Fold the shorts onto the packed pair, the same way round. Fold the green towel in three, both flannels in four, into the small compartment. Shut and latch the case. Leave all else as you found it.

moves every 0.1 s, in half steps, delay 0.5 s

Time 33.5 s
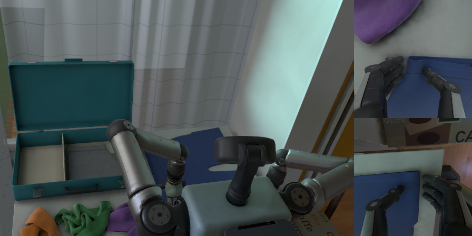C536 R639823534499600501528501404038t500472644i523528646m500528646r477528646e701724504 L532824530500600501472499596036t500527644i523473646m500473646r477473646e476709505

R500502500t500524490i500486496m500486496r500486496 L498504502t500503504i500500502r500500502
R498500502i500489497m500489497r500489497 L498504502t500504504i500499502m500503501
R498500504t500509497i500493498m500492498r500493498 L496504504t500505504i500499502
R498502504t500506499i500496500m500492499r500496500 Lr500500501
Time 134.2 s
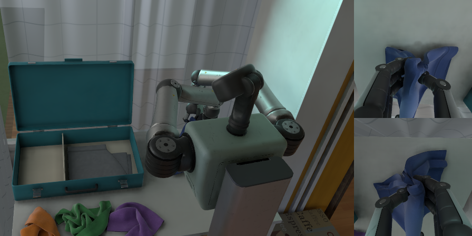C536 R556796646500600500594500535005t500492642i523509645m500514646r477510645e605694596 L570798599500600500404500470005t500508642i523492644m500486646r477491645e516694558

hold
hold
hold
R499480496500502500500 L500478496
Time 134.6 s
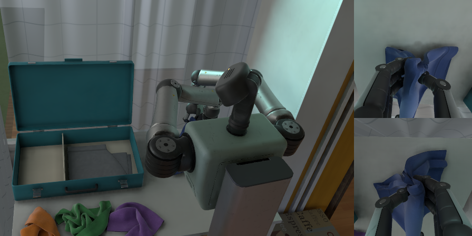C536 R556796646500600500594500535005t500492642i523509645m500514646r477510645e605694596 L570798599500600500404500470005t500508642i523492644m500486646r477491645e516694558

R499458496 L500454494500502500500
R499436496500502500500 L498432494
R500426496500502500500 L497418493500502500500
R500424496500504500500 L497416493500504500500
R500428494 L495424493500504500500
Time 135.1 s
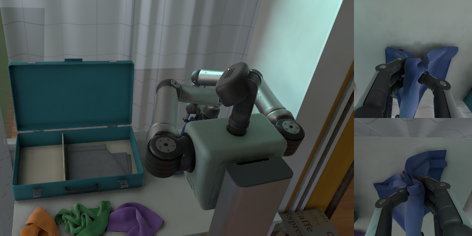C536 R556796646500600500594500535005t500492642i523509645m500514646r477510645e605694596 L570798599500600500404500471005t500508642i523492644m500486646r477491645e516694558

R498434494500506500500 L495432493500506500500e494456490
R498440494500510500500 L491438495500510500500e501448487
R500446494500518500500 L482444492500518500500e493444483
R499452492500524500500 L472452490500524500500e483452483
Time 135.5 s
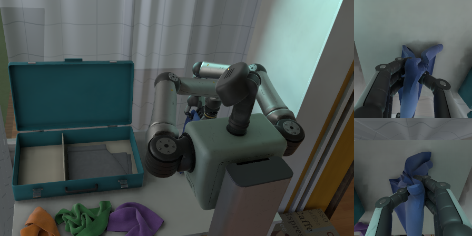C536 R556782646500600500594500533005t500492642i523509645m500514646r477510645e607686596 L569783599500600500404500472005t500508642i523492645m500486646r477491645e514686557

R497456493499526498500 L459456488500526500500
R494458491499526498500 L448458488500526500500
R494460490500526500500e488480492 L441460487500526500500r500510496
R496464489500526500500e492476490 L440464485500526500500
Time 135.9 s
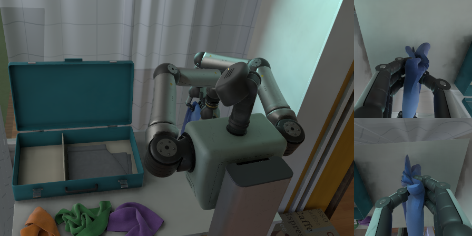C536 R556769645500600500596500527005t500492642i523509645m500514646r477510645e609679594 L568769598500600501402500478005t500508642i523492645m500486646r477491645e512676554

R496466489502526499500r500489495e487478490 L442468484500526500500
R495472487502526499500e487482490 L444472488500526500500
R493476488500526500500e488488492 L444476490500526500500
R493478488500526500500e486488493 L445478492499526503500m500517494r500511495
